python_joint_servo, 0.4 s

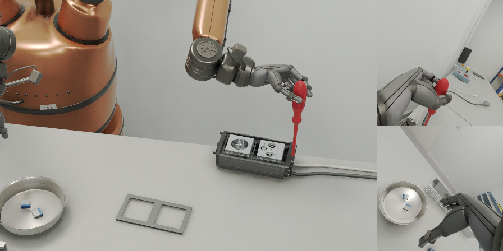R joints -34 57 -3 73 -55 39 67, 595 113 143, 0 0 -100, 100 0 0, 81, tips 13 -10 103, 18 89 104, 3 90 105, -11 90 102. L joints 80 48 65 90 36 -84 9, 423 712 225, 60 74 -30, 78 -63 0, 11, tips 15 -22 104, 14 -53 104, 5 -38 57, -9 -34 51. Torso joints 20. Camera 1452 639 987, -76 -12 -64, -16 99 0
right.servo_j([-0.587, 0.991, -0.054, 1.277, -0.964, 0.680, 1.165])
right.gripper.move(0.081)
right.move_thumb(0.013, -0.010, 0.103)
right.move_index(0.018, 0.089, 0.104)
right.move_middle(0.003, 0.090, 0.105)
right.move_ring(-0.011, 0.090, 0.102)
left.servo_j([1.396, 0.835, 1.128, 1.575, 0.634, -1.469, 0.156])
left.gripper.move(0.011)
left.move_thumb(0.015, -0.022, 0.104)
left.move_index(0.014, -0.053, 0.104)
left.move_middle(0.005, -0.038, 0.057)
left.move_ring(-0.009, -0.034, 0.051)
torso.move(0.020)

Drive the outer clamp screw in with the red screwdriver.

right.servo_j([-0.587, 0.990, -0.054, 1.277, -0.964, 0.680, 1.165])
left.servo_j([1.082, 0.988, 1.020, 1.161, 0.722, -1.807, 0.122])
left.move_thumb(0.013, -0.023, 0.105)
left.move_index(0.013, -0.055, 0.105)
left.move_middle(0.005, -0.037, 0.062)
left.move_ring(-0.009, -0.034, 0.055)
